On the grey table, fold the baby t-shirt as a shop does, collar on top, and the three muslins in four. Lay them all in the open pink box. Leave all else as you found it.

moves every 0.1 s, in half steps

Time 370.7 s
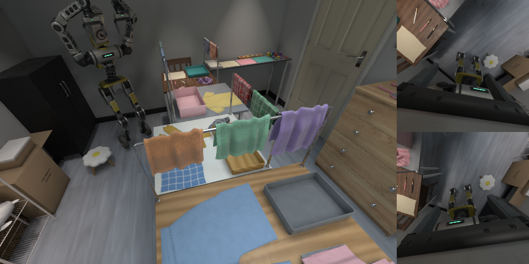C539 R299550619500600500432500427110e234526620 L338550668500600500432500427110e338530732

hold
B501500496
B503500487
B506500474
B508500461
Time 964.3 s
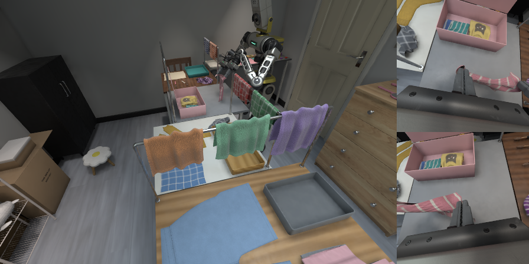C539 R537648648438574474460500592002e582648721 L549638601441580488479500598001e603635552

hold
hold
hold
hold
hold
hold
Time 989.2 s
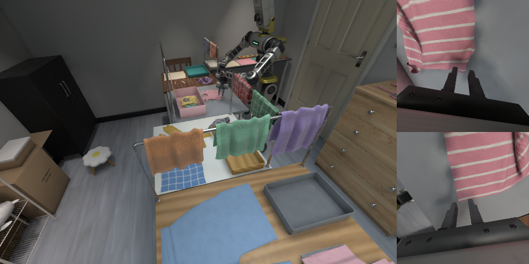C539 R545689668488599498401487489026e578636736 L542688615488599504596513474026e594626558

hold
R502504501 L502506501
R502510501 L503512499
R502518501 L504518497e500500500
R503522499 L504522497
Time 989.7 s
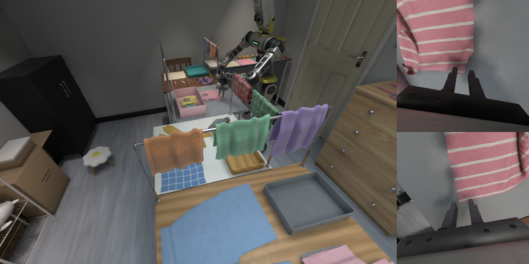C539 R545692669488599498401488489026e579636736 L543692615488599503596512474026e595627558

R502524501 L501522498
R500524500 L503524499
R500524500 L502524501
R500524500 L500524500
R501520498 L499518502
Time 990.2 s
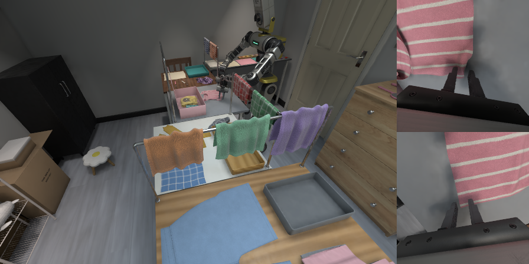C539 R545698669488599498401488489026e581638736 L543698615488599504596512474026e596629559

R500514500 L500514500
hold
hold
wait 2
R498504499500500500497 L498504499498500499497
R496506500 L497504501
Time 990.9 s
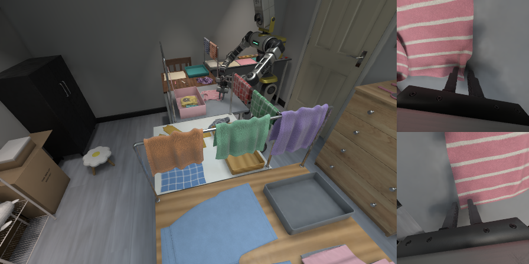C539 R545699669488599498401488489023e581638735 L543699615488599503596512474023e596629560

R496506500500500500497 L496504500500500500497
R494506499 L495504502
R492506498502500501497 L493504501502500501497
hold
R491506500499500502497 L493504501500500500497
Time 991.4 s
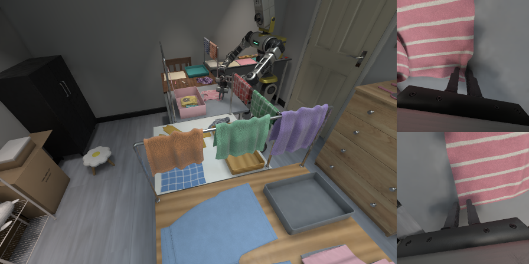C539 R545699669489599499401489488015e580639735 L543699615489599503596512474015e595629560

R489506499
R489506499499502502497 L492504503501500503497
L493504501
R491504500500500504497 L495504502500500500497
hold
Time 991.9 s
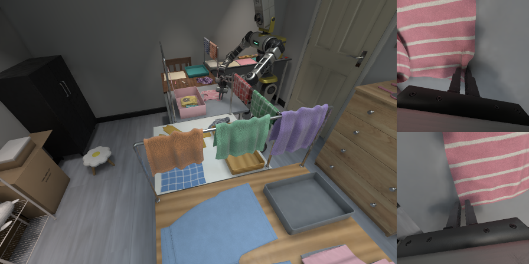C539 R544699668488599499401488488011e580638734 L542699615489599503596511474011e595629561

R494504499499500502497 L496504500501500503497
hold
R496504500502500501497 L500504500500500500500
hold
hold
hold
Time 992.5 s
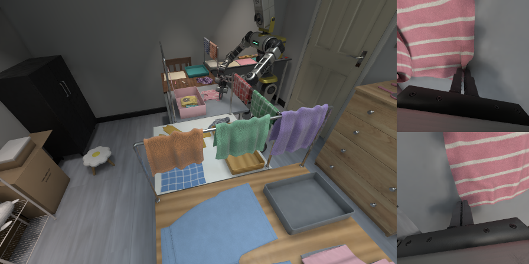C539 R543700668488599499401488488002e580638734 L541699615488599503596513473008e595629561

R500504500499502502497 L500504500500500500497
hold
hold
L500504500501500498497
hold
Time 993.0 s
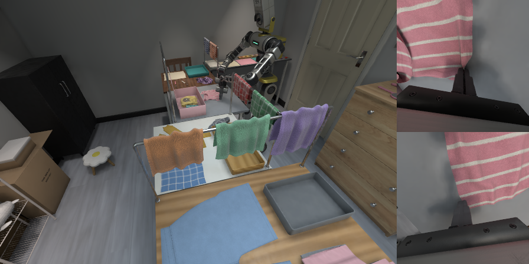C539 R543700668487599499401487489000e580639734 L541699615488599504596513473002e595629561

hold
L502504501498500499504
R502504501499500497500
hold
hold
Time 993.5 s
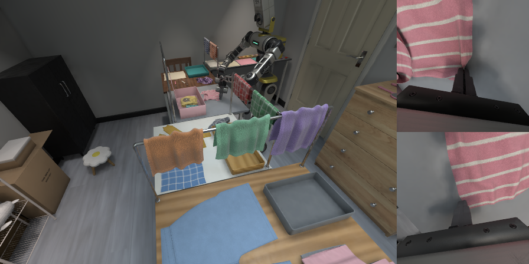C539 R543700668488599499401487489000e580638734 L541699616488599503596512473002e595629561

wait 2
R499498502 L500498500
R497492501 L498492499
R497484501 L496482498
R498478499 L496476498
R496476498 L496476500
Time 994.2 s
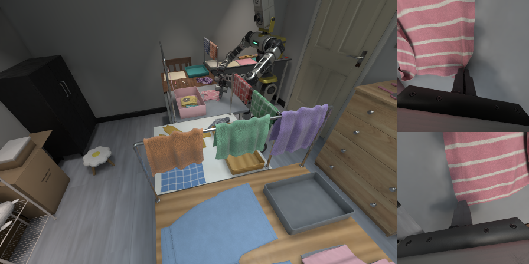C539 R543696668488599499401488489000e579638735 L541696615488599503596512473002e594628561

R495478497 L496478500
R496480500 L496482498
R497484501 L498486499
L498492499
hold
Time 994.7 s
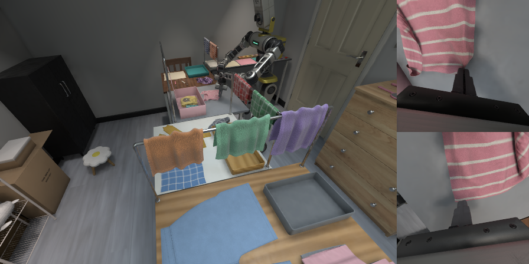C539 R542692668488599499401488489000e578636735 L540692615488599503596512473002e593626560

hold
L500500500
hold
R501500498500500500532
hold
R500500500
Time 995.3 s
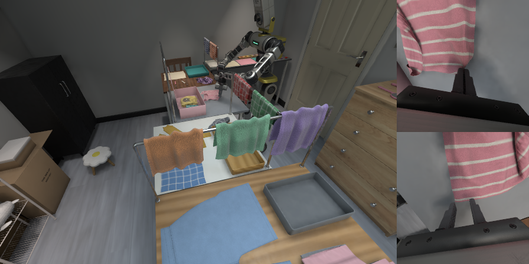C539 R542692668488599499401488489032e578637735 L540691615488599503596512473002e593626560

hold
hold
R501500498501502498500
R504502496501506494500
R507506495501510489500
R508510493501510489500
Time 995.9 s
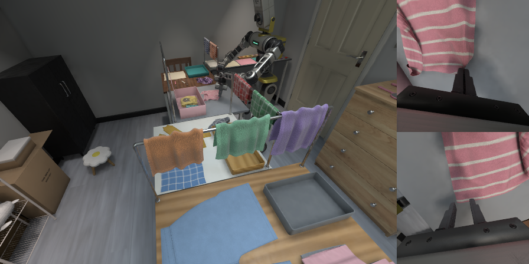C539 R543693667493600500400493494032e578637733 L540691615488599503596512473002e593626560

R505514494500508491500
R504518497501506494500
R501522498
R501526498
R500524500
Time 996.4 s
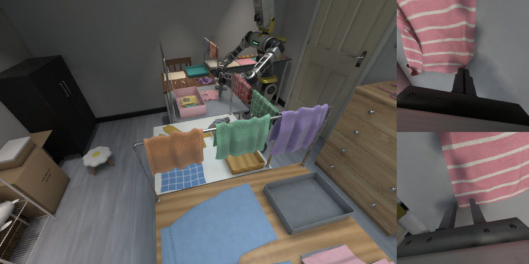C539 R544699666497600500400497498032e578639730 L540692615488599503596512473002e593626560

R500516500
R500508500
hold
hold
R500502500498500499497
hold
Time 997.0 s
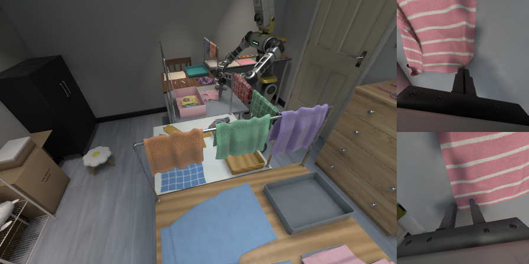C539 R544700666497600500400497498029e578639730 L540692615488599503596512473002e593626560

R499504502500500500497
hold
R500504500500500500497
hold
R502504501501500498497
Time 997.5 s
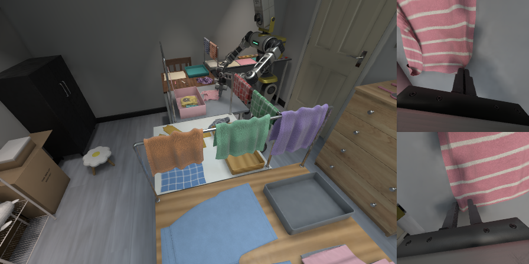C539 R543700666497600500400497498023e578639730 L540691615488599503596512473002e593626560

hold
R502504501500500500497
hold
R502504501501500498497
hold
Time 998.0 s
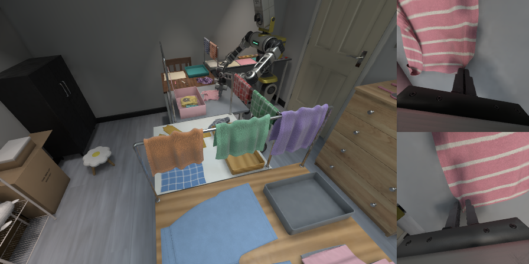C539 R543700666497600500400497498014e578639730 L540691615488599503596512473002e593626560

R502504501500500500497
hold
R504504502501500498497
hold
R502504501500500500497
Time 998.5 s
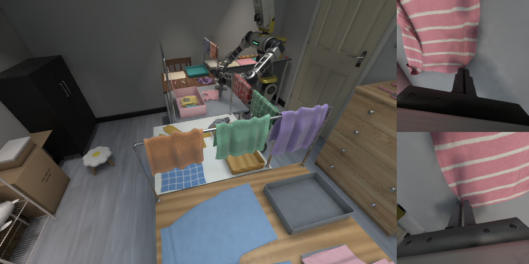C539 R543700666497600500400497498007e578639730 L540692615488599503596512473002e593626560

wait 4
R499504502
hold
hold
R497504501
hold
hold
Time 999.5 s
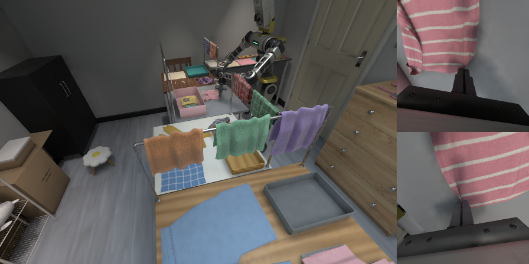C539 R543700666497600500400497498002e578639730 L540691615488599503596512473002e593626560

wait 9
R499504502501500498497
hold
R499504502500500500500
R499504502500500500504
hold
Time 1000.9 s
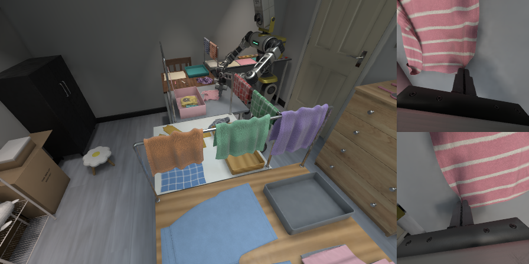C539 R543700666497600500400497498002e578639730 L540691615488599503596512473002e593626560

hold
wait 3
R498496499499500502500
R496486498
R495474497500500504500
R495470497
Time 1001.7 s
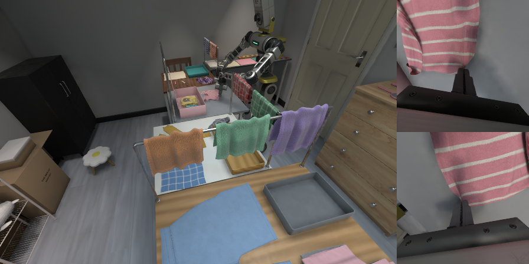C539 R542697666495600500400495498002e578639730 L540692615489599503596512473002e593626560

R496472498500500504500
R496478498500498504500
R498488499
R498496499
hold
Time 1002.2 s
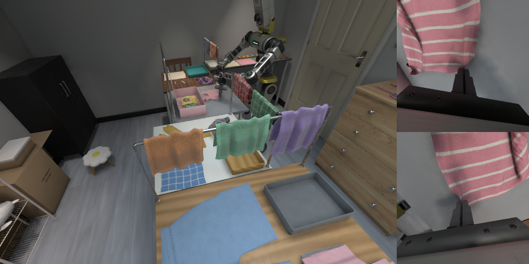C539 R542692666493600500400493497002e577638731 L540691615488599503596512473002e593626560

hold
hold
Re513516491
Re532534480
Re542542474
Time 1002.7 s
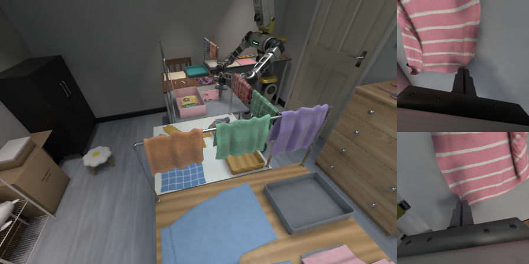C539 R542692665493600500400493497002e580641729 L540691615488599503596512473002e593626560

Re543542468
Re543540464
Re543536459
Re542532456
Re539528459
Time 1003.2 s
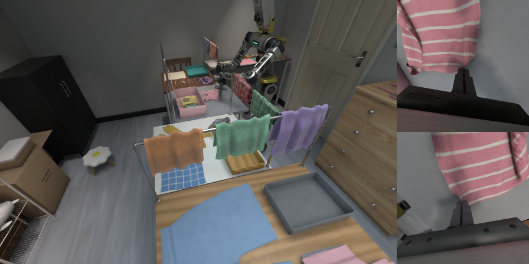C539 R542692666493600500400493497002e592652719 L540691615488599503596512473002e593626560

hold
hold
hold
hold
Le514522507
Le526540515
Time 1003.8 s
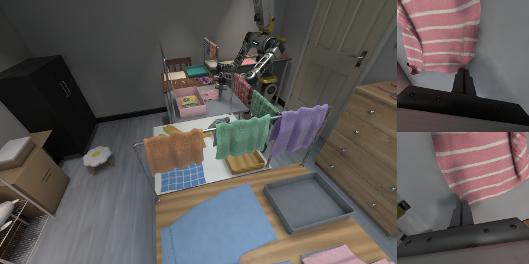C539 R542692666493600500400493497002e595653716 L540691615488599503596512473002e594628560

Le528542521
Le527540522
Le526540524
Le524536528
hold
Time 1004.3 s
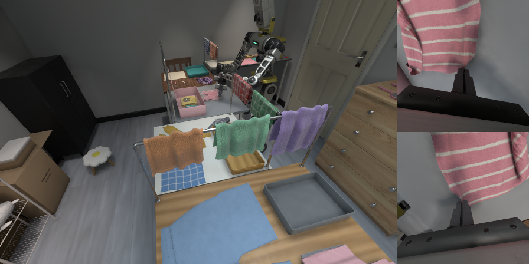C539 R542692666493600500400493497002e595653716 L540691615489599503596512473002e602639567

Le507510508
hold
hold
hold
R498496499 L498494499501498503500
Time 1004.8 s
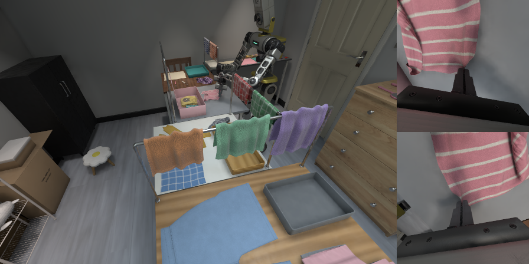C539 R542692666493600500400493497002e595653716 L540692615489599503596512473002e602641568

R496488498500500504500 L498486499501496503500
R491478495499500506500 L497476496501492503500
R488468494500500509500 L495466493502490505500
R482458491500498513500 L493456487502486510500
R479450487499496515500 L491448487503484513500
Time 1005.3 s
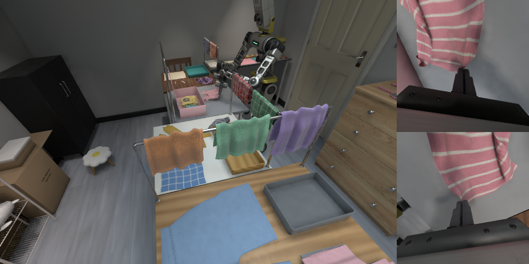C539 R539685664485599499401485496002e592653716 L539684613483598503597518482002e603640565

R479448485499496515500e484494487 L491446487503486513500
R477446484499496515500 L488446483503486513500
R475446483499496515500 L489446481503486513500
R476448481499496515500 L488448478500488513500
R477446479499496515500 L486450479500488513500
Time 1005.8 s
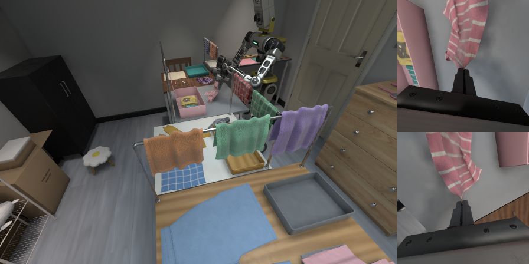C539 R532670659471596498405471493002e587650712 L536669609470595502595530495002e603637561

R475446478499496515500 L486450479500488513500
R473448478499494515500 L486452479500488513500
R472450479499494515500 L483452480500488513500
R471452481497494514500 L481452479500488513500
R470452480498496513500 L481452479499490515500
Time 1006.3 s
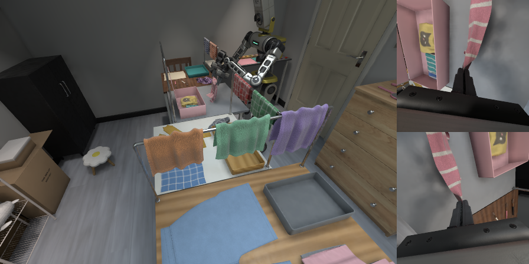C539 R525655654458591494410458489002e579646708 L532655603458591498591542506002e602634558

R468452479498496513500 L479452480497490514500
R468452479497494514500 L477454479498488513500
R468454479497494514500 L476456481498488513500
R468456479498494513500 L476456481498490513500
R471462483499496511500 L478462482499492511500
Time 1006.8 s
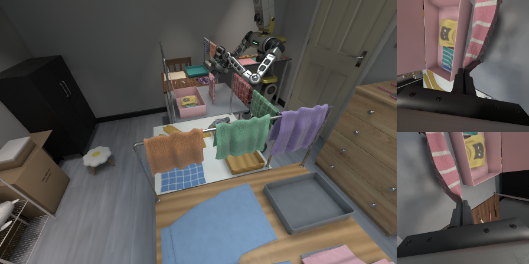C539 R516642648448585490417447485002e571640704 L526642597447585491583553514002e599630557

R476470486498496508500 L482472486500494509500
R483480489499496506500 L487482491499494506500
R489488495 L492488494498496504500
R496496498499500502500 L496494498
hold
